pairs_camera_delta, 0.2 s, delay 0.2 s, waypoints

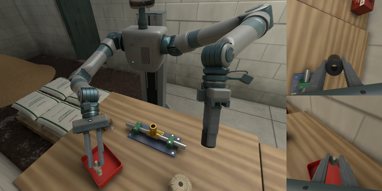R -169 244 511, 22 94 -27, -97 19 -12, 28. L 211 139 455, -3 99 15, -15 14 -98, 42. Base. Camera 584, -7 -78 -62

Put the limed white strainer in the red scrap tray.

R: position x=-2 y=+18 z=+44 rotation rx=+5.6 ry=-1.1 rz=+0.7 grip=-5 | L: position x=+1 y=+0 z=+0 rotation rx=+0.5 ry=-0.2 rz=+0.1 grip=-9 | base forward=-1 left=+0 turn_left=+0.0
